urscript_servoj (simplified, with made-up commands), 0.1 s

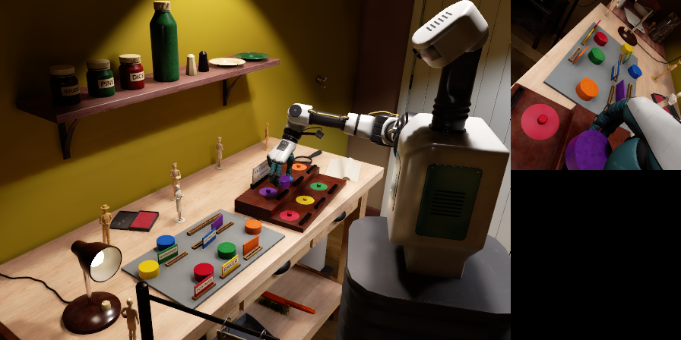R joints 6 72 83 105 -81 -70, 382 -514 1004, 0 -1 -100, 46 89 -1, 48, tips 15 15 124, 24 78 125, 6 78 125, -10 43 56, -22 42 51. Torso joints 433. Base. Camera 191 879 1684, 18 -89 -42, -98 -21 2
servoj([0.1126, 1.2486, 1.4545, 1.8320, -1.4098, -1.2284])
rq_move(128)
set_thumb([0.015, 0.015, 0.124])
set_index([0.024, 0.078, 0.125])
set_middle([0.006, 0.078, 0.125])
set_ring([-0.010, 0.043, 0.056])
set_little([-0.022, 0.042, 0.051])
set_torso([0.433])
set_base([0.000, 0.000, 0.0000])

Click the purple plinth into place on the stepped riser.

servoj([0.1245, 1.2390, 1.4317, 1.8272, -1.4233, -1.2434])
rq_move(167)
set_thumb([0.018, 0.046, 0.117])
set_index([0.022, 0.062, 0.122])
set_middle([0.006, 0.061, 0.121])
set_ring([-0.011, 0.043, 0.056])
set_little([-0.022, 0.041, 0.051])
set_base([0.000, 0.001, -0.0001])
